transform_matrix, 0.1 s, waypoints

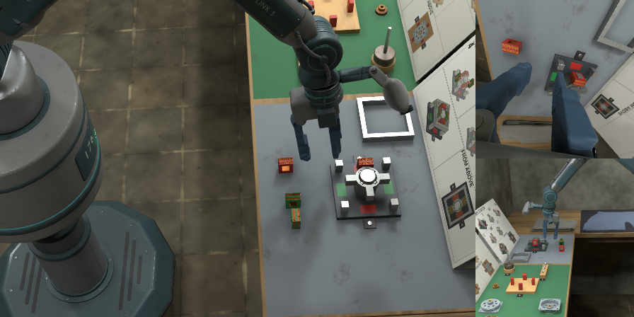R 659 -81 88, 16 -19 -97, 99 4 16, 41. Base. Camera 520 -824 1184, -3 55 -83, 100 0 -4
matrix: -0.013 0.987 0.163 0.659 0.982 0.044 -0.185 -0.081 -0.190 0.158 -0.969 0.088; gripper: 0.041
base: 0.000 0.000 0.000

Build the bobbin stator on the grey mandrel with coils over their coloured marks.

matrix: -0.032 0.999 0.009 0.592 0.939 0.033 -0.343 -0.078 -0.343 -0.002 -0.939 0.067
